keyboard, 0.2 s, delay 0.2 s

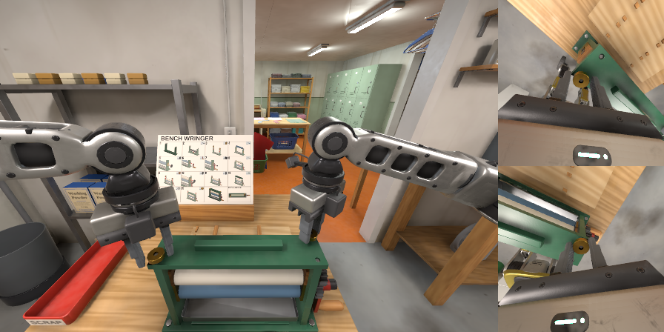R 133 281 268, 0 100 0, 80 0 60, 29. L -177 280 216, 0 100 0, 87 0 49, 37. Base. Head -13 25. Camera 538, 0 42 91, 100 0 0

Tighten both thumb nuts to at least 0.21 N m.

R> f1 e23 x29 L> q18 x37
